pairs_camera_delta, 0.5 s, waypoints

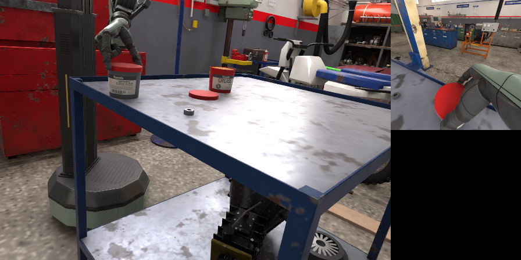R -222 -205 854, 34 94 -2, -60 20 -78, 71, tips 20 -6 149, 19 116 150, 8 53 76, -13 51 68. Camera 1092, 10 -94 -33

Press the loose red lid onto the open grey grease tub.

position x=-2 y=+15 z=+5 rotation rx=+0.2 ry=-0.4 rz=+0.0 grip=-15 thumb thumb_x=+2 thumb_y=+46 thumb_z=+0 index index_x=+3 index_y=-45 index_z=-1 middle middle_x=+0 middle_y=+0 middle_z=+0 ring ring_x=+0 ring_y=+0 ring_z=+1
